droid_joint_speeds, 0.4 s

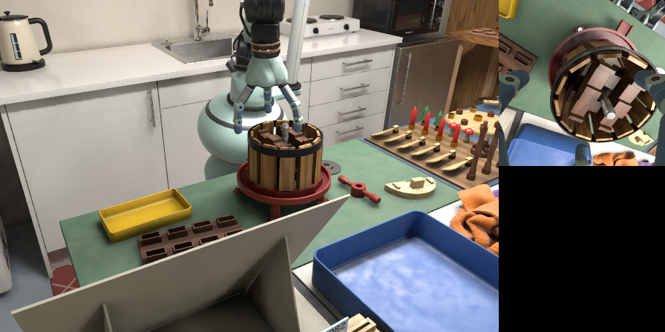R joints 34 16 91 8 68 -122, 404 -256 216, -1 5 -100, 9 99 5, 131, tips 0 -74 146, 63 37 146, -64 37 146. Torso joints 243. Base. Camera 1138 -778 576, -74 48 -47, 54 84 -1

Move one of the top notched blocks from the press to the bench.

[0.02, 0.03, -0.02, 0.00, -0.02, -0.08, 0.08, 0.000, 0.000, 0.000, 0.000, 0.000, 0.000, 0.000, 0.000, 0.000, 0.000, 0.000, 0.000, 0.000]
